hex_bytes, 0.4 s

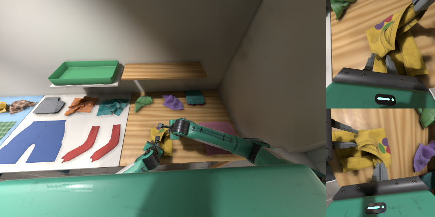R 43 659 330, -22 90 37, -2 -38 92, 2. L -59 736 274, 1 74 67, 88 32 -36, 33. Base. Head -3 52. Camera 791, 0 78 62, 100 0 0

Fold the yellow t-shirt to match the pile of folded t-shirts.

800800800800800800FFF8537D8872800800800B30800800800800800
